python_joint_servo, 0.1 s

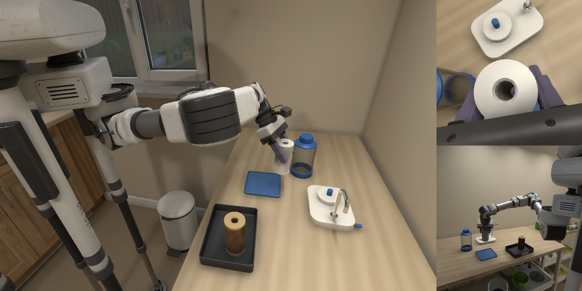R joints 56 107 -95 122 -110 92 116, 734 -63 157, 38 -44 -81, -75 -66 0, 52. Torso joints 677. Base. Camera 406 -607 555, 16 85 -50, 97 -22 -6
arm.servo_j([0.980, 1.873, -1.655, 2.129, -1.921, 1.602, 2.024])
arm.gripper.move(0.052)
torso.move(0.677)
base.move(0.000, 0.000, 0.000)

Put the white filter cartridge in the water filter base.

arm.servo_j([0.944, 1.858, -1.694, 1.914, -1.917, 1.608, 1.991])
arm.gripper.move(0.040)
